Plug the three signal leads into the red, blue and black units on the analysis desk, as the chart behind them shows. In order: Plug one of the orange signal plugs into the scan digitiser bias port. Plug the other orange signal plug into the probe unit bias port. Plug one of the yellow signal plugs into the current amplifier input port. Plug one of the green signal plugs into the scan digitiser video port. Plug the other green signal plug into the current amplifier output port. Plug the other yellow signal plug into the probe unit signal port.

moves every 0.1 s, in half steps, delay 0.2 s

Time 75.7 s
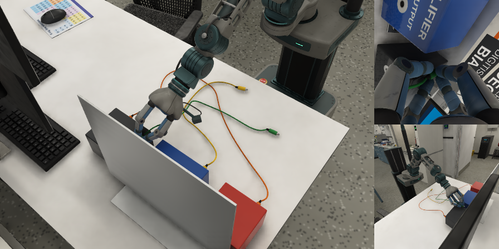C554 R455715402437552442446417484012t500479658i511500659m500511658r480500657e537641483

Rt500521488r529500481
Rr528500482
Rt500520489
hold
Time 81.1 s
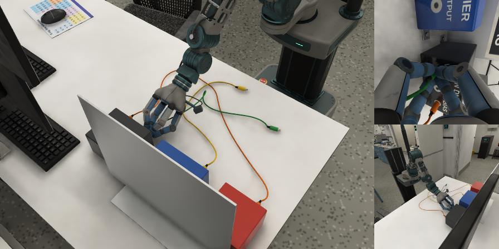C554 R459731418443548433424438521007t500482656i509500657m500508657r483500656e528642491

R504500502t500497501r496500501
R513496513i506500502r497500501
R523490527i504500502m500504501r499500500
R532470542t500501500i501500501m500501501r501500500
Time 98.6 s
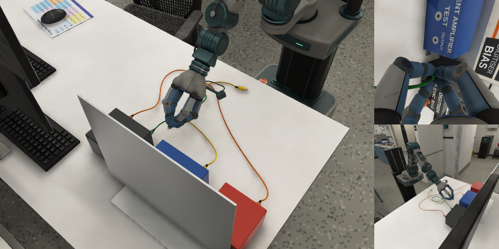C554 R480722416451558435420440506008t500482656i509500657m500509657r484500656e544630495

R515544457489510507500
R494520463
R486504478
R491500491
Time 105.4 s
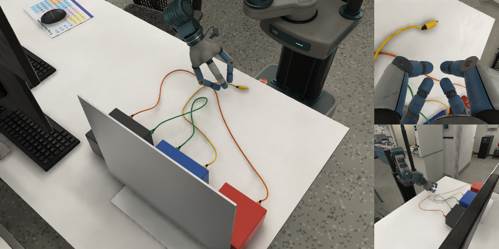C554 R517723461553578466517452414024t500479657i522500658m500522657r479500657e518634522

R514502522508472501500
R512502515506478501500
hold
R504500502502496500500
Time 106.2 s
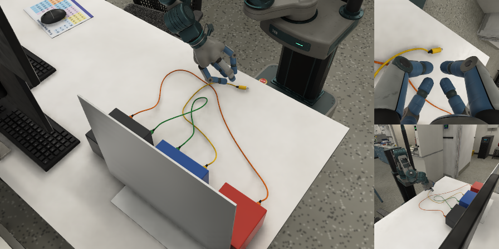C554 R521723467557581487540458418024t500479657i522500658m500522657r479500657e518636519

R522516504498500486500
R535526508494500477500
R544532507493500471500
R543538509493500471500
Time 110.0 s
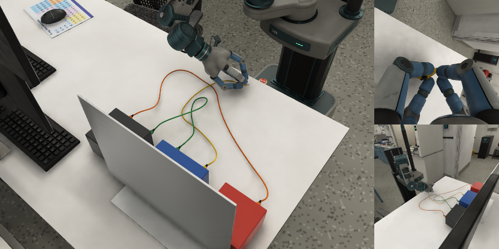C554 R534731470577562482526445421014t500481657i512500654m500513655r482500656e509645517

hold
R493480491498512502500
R486458482495522506500
R480442478495530510500
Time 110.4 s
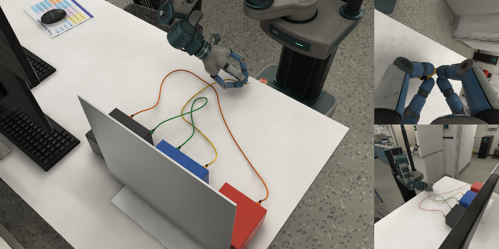C554 R534731470577562482526445421013t500481657i512500654m500513655r482500656e509645516

R477436471495536510500
R476438465495538510500
R478442459495538510500i498500500r506500498
R481450454495538510500i499500500r505500498
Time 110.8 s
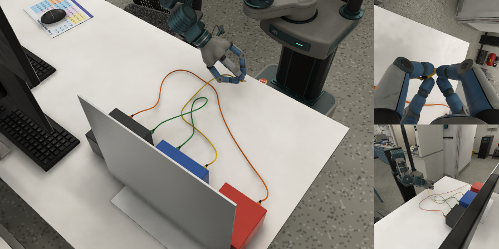C554 R530720464568565465513443419013t500481657i512500654m500513655r482500656e516635523

R481458450493538509500
R480466444493538509500i499500499r506500497
R480472440495538510500t500504498i497500498m500497498r507500496
R483476434495538512500t500505498i496500498m500496498r509500496
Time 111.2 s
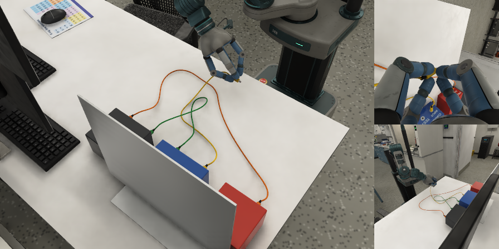C554 R525708453548568444492440420013t500481657i512500655m500513655r482500657e529626528

R485480432495538512500t500506497i495500497m500494497r510500495
R485482430495538512500t500507497i494500497m500494497r511500495
R483486430495540512500t500508496i493500496m500493496r513500494
R483490430495540512500
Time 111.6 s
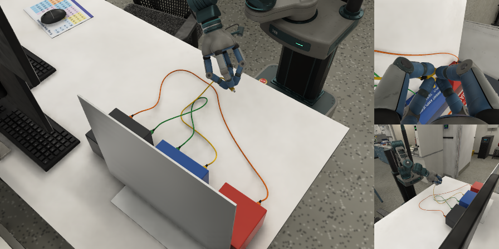C554 R520704438526568431475436427011t500482656i510500654m500511654r483500656e540622526

R485494430495540512500
R484498428495538512500
R484500428495538512500
R481506430495540512500
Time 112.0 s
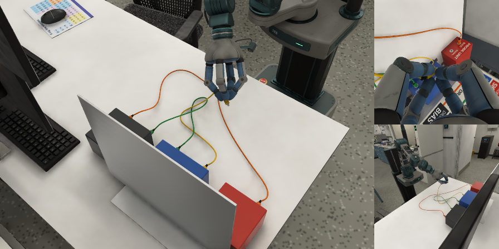C554 R516701423500566425461431439010t500482656i510500653m500511653r483500656e550621520

R483508430497540512500
R483512430497540512500
R482516428495540512500
R478516421495540512500
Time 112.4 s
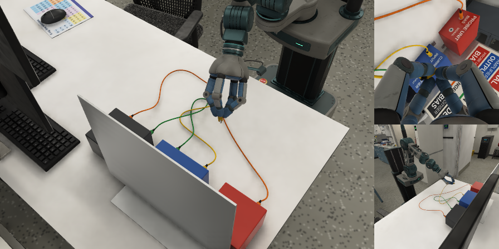C554 R512702408474563427451426454010t500482656i510500653m500511653r483500656e557622507

R477518415495538512500
R470518404497532512500
R463518397497524508500
R457516395500514504500
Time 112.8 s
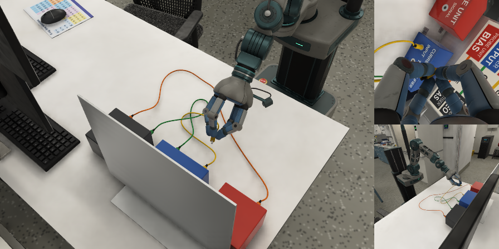C554 R506706391451557434447421470010t500482656i510500653m500511653r483500656e563629485

R456516401
R463520418
R474524441
R491528475
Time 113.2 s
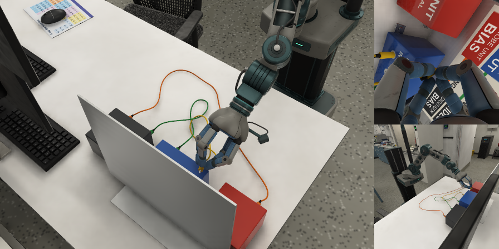C554 R497708370444556439446419475010t500482656i510500653m500511653r483500656e560644467

R502528502
R505518511t500505498i496500498m500496498r510500495
Rt500502499i500500501m500500501r505500497
Ri502500501m500502501r504500498
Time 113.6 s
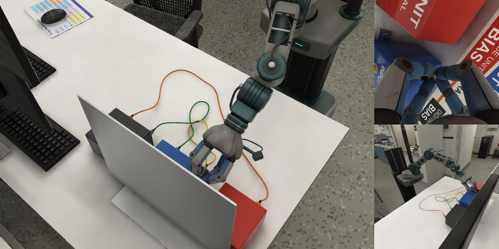C554 R496713365444556439446419475010t500482656i510500653m500511653r483500656e559648464

Rt500502499
hold
Rt500502499i501500500r504500498
Rt500499500i504500501m500504501r500500499
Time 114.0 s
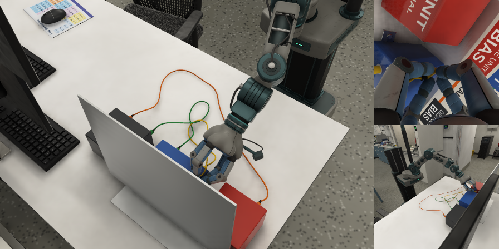C554 R496714366444556438447419475013t500481656i512500655m500513655r482500656e559647465

Rt500497501i509500503m500508503r497500501
Rt500497501i510500503m500509503r496500501
R500502502t500497501r496500501
R500504504i504500501r497500501
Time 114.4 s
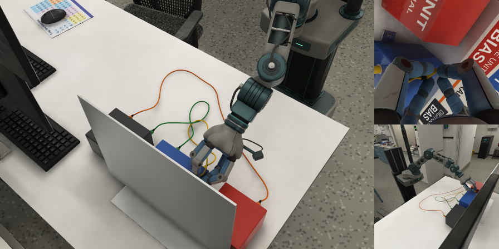C554 R496714366444556438447419475019t500479657i517500656m500518656r480500657e559647465

R500506504
R501506508
R501504508
Rr501500500
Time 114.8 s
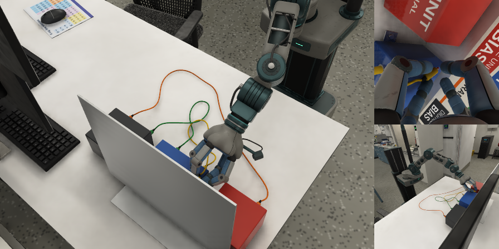C554 R496715366444556438447419475026t500477657i522500658m500522658r477500658e559647465

hold
Rt500501500
hold
hold
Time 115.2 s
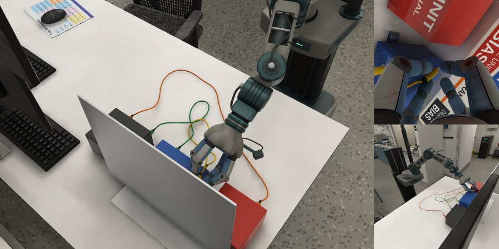C554 R496715367444556438447419475026t500477657i522500658m500522658r478500658e559647465

Rr499500500
hold
R500502504
R503502510
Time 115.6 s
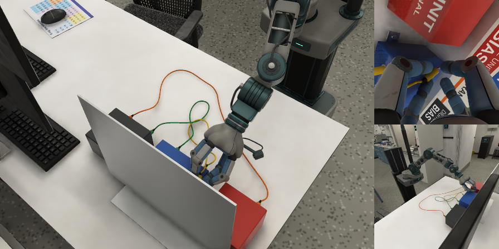C554 R496715367444556438447419475026t500477658i522500658m500522658r478500657e559647465

hold
hold
R498500504
Rr498500501
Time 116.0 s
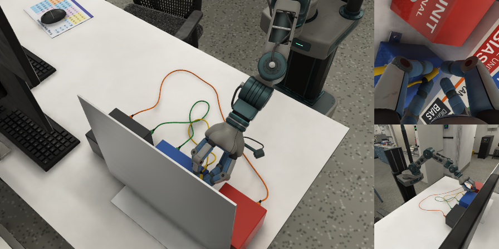C554 R497715368444556438447419475026t500478658i522500658m500522658r479500657e559646466

hold
Rt500505500i495500500m500494500r503500501
Rr504500501
Rt500506500i494500500r505500500
Rt500502499i494500500m500494500r500500499
Ri494500500m500494500
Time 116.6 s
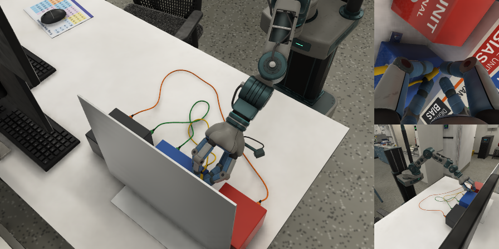C554 R497715368444556438447419475021t500478659i520500658m500519658r480500658e559645466

Ri494500500m500494500
Ri494500500m500494500
Ri499500500m500494500
Rt500504498i496500498m500497498r501500500
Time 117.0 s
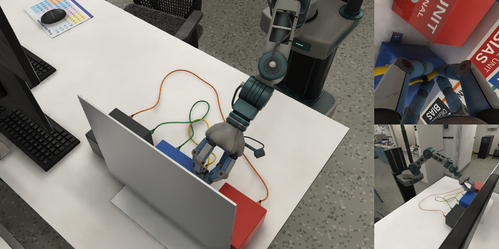C554 R497715368444556438447419475015t500479658i513500658m500512658r480500657e559645466

Rt500512495i484500491m500485491r513500494
Rt500519490i472500482m500475482r524500486
Rt500523487i468500477m500470477r530500482
Rr527500483
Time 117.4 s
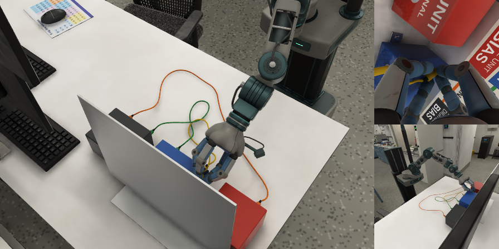C554 R497715368445556438446419475009t500480658i511500658m500509657r482500656e559646466

hold
hold
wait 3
R496494504
R499482508498502500500
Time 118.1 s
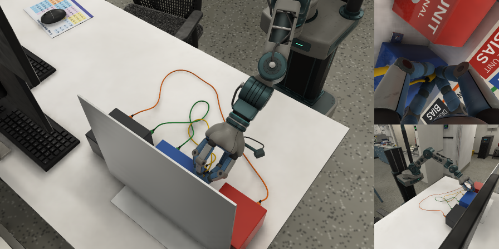C554 R497716368445556438446419475007t500482657i510500657m500508656r484500655e559646466

R504472519496502498500
R513474544495504493500
R526488561493506489500
R545500565490508481500
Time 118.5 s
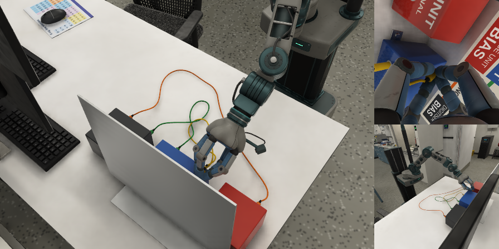C554 R498712373445556438444420478007t500482657i510500657m500508656r484500655e560641470

R560508557486510476500
R565516535485512474500
R570526507485514472500
R574534488485514472500
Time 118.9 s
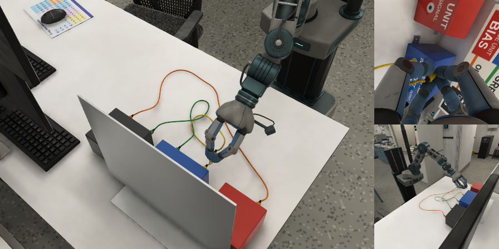C554 R507713384448558437433427488007t500482657i510500657m500508656r484500655e563633477

R573542478482514476500
R568552465481516486500
R555558456482516496500
R537554452486512502500
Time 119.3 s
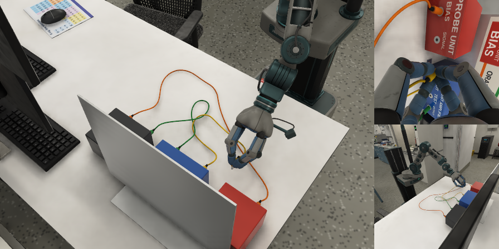C554 R524722380452559435420441506007t500482657i510500657m500508656r484500655e572635472

R515538457489510507500
R496518465493506505500
R489506475
R487498489i470500478m500472479r525499484
